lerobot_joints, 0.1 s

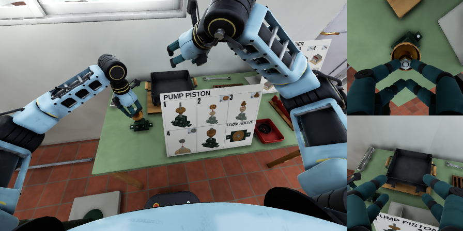R joints 81 34 -52 117 -123 98 -38, 522 -82 1170, 69 19 -70, 26 -97 0, 57, tips 19 -37 131, 19 37 131, -19 37 131, -19 -37 131. L joints 70 36 -67 97 75 -103 110, 487 144 945, 0 0 -100, -59 -81 0, 12, tips 19 15 130, 19 -14 130, -19 -6 127, -19 8 127. Torso joints 686. Base. Camera 126 -8 1379, 60 -6 -80, -10 -99 0
{"right_j1.pos": 81.4, "right_j2.pos": 34.4, "right_j3.pos": -52.3, "right_j4.pos": 117.2, "right_j5.pos": -123.0, "right_j6.pos": 98.2, "right_j7.pos": -37.5, "right_grip.pos": 51, "right_thumb_x.pos": 18.6, "right_thumb_y.pos": -36.8, "right_thumb_z.pos": 130.9, "right_index_x.pos": 18.6, "right_index_y.pos": 36.6, "right_index_z.pos": 131.0, "right_middle_x.pos": -18.6, "right_middle_y.pos": 37.0, "right_middle_z.pos": 130.9, "right_ring_x.pos": -18.6, "right_ring_y.pos": -36.9, "right_ring_z.pos": 131.1, "left_j1.pos": 70.4, "left_j2.pos": 36.2, "left_j3.pos": -66.9, "left_j4.pos": 97.3, "left_j5.pos": 75.3, "left_j6.pos": -102.8, "left_j7.pos": 110.1, "left_grip.pos": 11, "left_thumb_x.pos": 18.5, "left_thumb_y.pos": 14.8, "left_thumb_z.pos": 130.3, "left_index_x.pos": 18.6, "left_index_y.pos": -13.7, "left_index_z.pos": 129.8, "left_middle_x.pos": -18.6, "left_middle_y.pos": -5.5, "left_middle_z.pos": 127.2, "left_ring_x.pos": -18.6, "left_ring_y.pos": 7.8, "left_ring_z.pos": 127.2, "t1.pos": 685.8, "forward.pos": 0.0, "left.pos": 0.0, "turn_left.pos": 0.0}

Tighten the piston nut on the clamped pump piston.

{"right_j1.pos": 81.5, "right_j2.pos": 34.4, "right_j3.pos": -52.2, "right_j4.pos": 117.2, "right_j5.pos": -122.9, "right_j6.pos": 98.2, "right_j7.pos": -37.5, "right_grip.pos": 52, "right_thumb_x.pos": 18.6, "right_thumb_y.pos": -36.8, "right_thumb_z.pos": 130.8, "right_index_x.pos": 18.6, "right_index_y.pos": 36.7, "right_index_z.pos": 130.9, "right_middle_x.pos": -18.6, "right_middle_y.pos": 37.3, "right_middle_z.pos": 130.9, "right_ring_x.pos": -18.6, "right_ring_y.pos": -37.4, "right_ring_z.pos": 131.4, "left_j1.pos": 72.7, "left_j2.pos": 36.8, "left_j3.pos": -69.1, "left_j4.pos": 95.2, "left_j5.pos": 76.8, "left_j6.pos": -101.2, "left_j7.pos": 72.4, "left_grip.pos": 0, "left_thumb_x.pos": 18.5, "left_thumb_y.pos": 7.1, "left_thumb_z.pos": 127.2, "left_index_x.pos": 18.6, "left_index_y.pos": -4.2, "left_index_z.pos": 126.0, "left_middle_x.pos": -18.6, "left_middle_y.pos": -2.7, "left_middle_z.pos": 125.8, "left_ring_x.pos": -18.6, "left_ring_y.pos": 5.5, "left_ring_z.pos": 126.4, "t1.pos": 685.3, "forward.pos": 0.1, "left.pos": 0.2, "turn_left.pos": 0.0}
